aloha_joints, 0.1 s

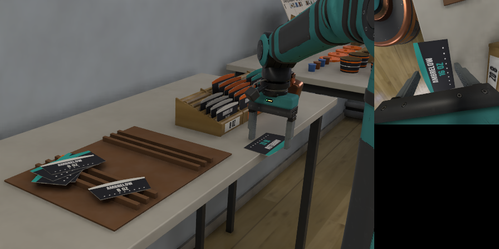R joints 53 -5 116 0 69 40, 376 -417 9, 1 0 -100, 100 -6 1, 85. Camera 16 602 430, 48 -81 -34, -86 -51 2
[0.926, -0.095, 2.020, 0.005, 1.206, 0.699, 0.77]

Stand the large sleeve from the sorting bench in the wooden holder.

[0.984, -0.136, 2.051, 0.140, 1.129, 0.589, 0.77]
